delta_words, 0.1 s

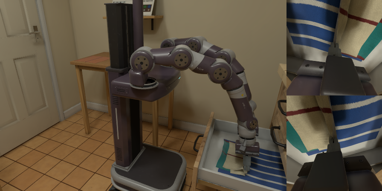R 473 668 720, 8 98 -18, 89 -15 -43, 2. L 555 665 880, 14 99 -7, -88 16 44, 2. Base. Camera 1167, -1 38 92, 100 2 0

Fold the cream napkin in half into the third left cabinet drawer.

R right 2 near 1 tipright 1 close 1 L right 2 near 1 tipaway 0 close 1
